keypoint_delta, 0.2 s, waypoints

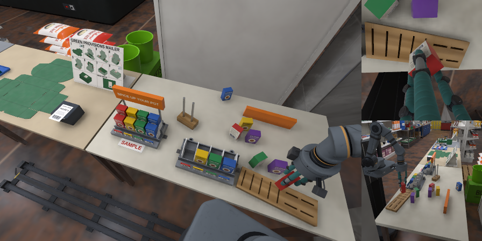R 427 648 189, 6 100 -2, 89 -4 45, 42. Base. Camera 816, 0 81 59, 100 0 0

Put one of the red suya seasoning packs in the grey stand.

R449488522502500505498500491 B500500500
